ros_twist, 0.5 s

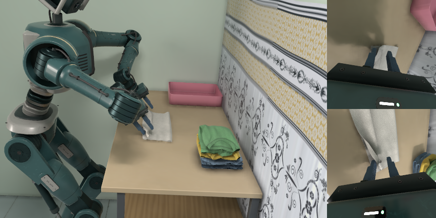R 388 -68 35, 59 10 -80, 80 -4 59, 30. L 394 171 34, 59 20 -78, 80 -4 60, 30. Base. Camera 341 -1385 646, 8 93 -37, 100 -6 6

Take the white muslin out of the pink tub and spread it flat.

right_twist: {linear: {x: -0.033, y: -0.001, z: 0.032}, angular: {x: 0.00, y: 0.09, z: 0.00}}
right_gripper: {position: 0.030}
left_twist: {linear: {x: -0.033, y: 0.001, z: 0.032}, angular: {x: 0.00, y: 0.10, z: 0.00}}
left_gripper: {position: 0.030}
cmd_vel: {linear: {x: 0.000, y: 0.000}, angular: {z: 0.000}}
